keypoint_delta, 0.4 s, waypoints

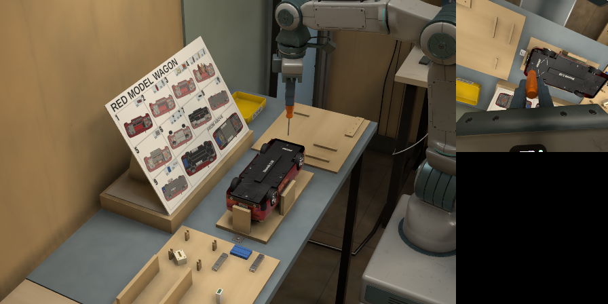R 141 743 1311, 0 100 1, -5 1 -100, 17. Camera 983, -1 57 82, 100 2 0

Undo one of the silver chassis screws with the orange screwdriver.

R500510502500501480502500514
